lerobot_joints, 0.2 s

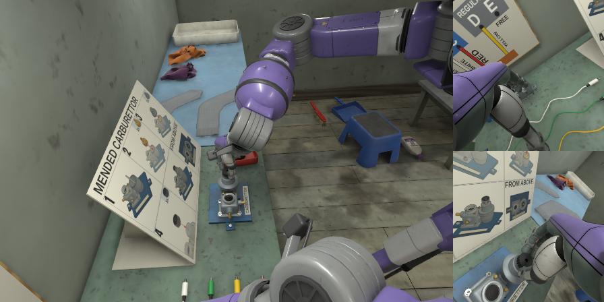R joints 105 33 -99 100 54 -105 138, 514 -183 102, 0 0 -100, 35 -94 0, 23, tips 14 28 125, 24 66 125, 6 66 126, -10 43 56. L joints 108 63 -86 114 55 -67 58, 537 237 200, 0 0 -100, -100 0 0, 96, tips 15 12 123, 21 -106 124, 4 -106 125, -13 -107 122. Torso joints 437. Camera 500 348 623, 2 -76 -65, -100 2 -6
{"right_j1.pos": 105.1, "right_j2.pos": 33.2, "right_j3.pos": -99.5, "right_j4.pos": 99.9, "right_j5.pos": 53.9, "right_j6.pos": -104.7, "right_j7.pos": 137.6, "right_grip.pos": 24, "right_thumb_x.pos": 14.0, "right_thumb_y.pos": 27.7, "right_thumb_z.pos": 124.7, "right_index_x.pos": 24.4, "right_index_y.pos": 65.7, "right_index_z.pos": 125.1, "right_middle_x.pos": 6.1, "right_middle_y.pos": 65.8, "right_middle_z.pos": 125.5, "right_ring_x.pos": -9.9, "right_ring_y.pos": 42.7, "right_ring_z.pos": 55.7, "left_j1.pos": 107.7, "left_j2.pos": 63.0, "left_j3.pos": -85.8, "left_j4.pos": 114.1, "left_j5.pos": 55.3, "left_j6.pos": -67.0, "left_j7.pos": 57.6, "left_grip.pos": 100, "left_thumb_x.pos": 15.1, "left_thumb_y.pos": 12.0, "left_thumb_z.pos": 123.1, "left_index_x.pos": 21.1, "left_index_y.pos": -105.7, "left_index_z.pos": 124.2, "left_middle_x.pos": 4.0, "left_middle_y.pos": -106.2, "left_middle_z.pos": 125.3, "left_ring_x.pos": -12.5, "left_ring_y.pos": -106.9, "left_ring_z.pos": 121.6, "t1.pos": 437.4}

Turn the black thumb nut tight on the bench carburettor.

{"right_j1.pos": 105.1, "right_j2.pos": 33.2, "right_j3.pos": -99.4, "right_j4.pos": 99.8, "right_j5.pos": 54.0, "right_j6.pos": -104.8, "right_j7.pos": 137.7, "right_grip.pos": 28, "right_thumb_x.pos": 15.0, "right_thumb_y.pos": 25.5, "right_thumb_z.pos": 124.8, "right_index_x.pos": 24.3, "right_index_y.pos": 67.4, "right_index_z.pos": 125.0, "right_middle_x.pos": 6.1, "right_middle_y.pos": 69.1, "right_middle_z.pos": 125.6, "right_ring_x.pos": -9.9, "right_ring_y.pos": 42.8, "right_ring_z.pos": 55.7, "left_j1.pos": 107.7, "left_j2.pos": 63.1, "left_j3.pos": -85.8, "left_j4.pos": 114.1, "left_j5.pos": 55.3, "left_j6.pos": -67.0, "left_j7.pos": 57.6, "left_grip.pos": 100, "left_thumb_x.pos": 15.1, "left_thumb_y.pos": 12.0, "left_thumb_z.pos": 123.1, "left_index_x.pos": 21.1, "left_index_y.pos": -105.7, "left_index_z.pos": 124.2, "left_middle_x.pos": 4.0, "left_middle_y.pos": -106.2, "left_middle_z.pos": 125.3, "left_ring_x.pos": -12.5, "left_ring_y.pos": -106.9, "left_ring_z.pos": 121.6, "t1.pos": 437.4}
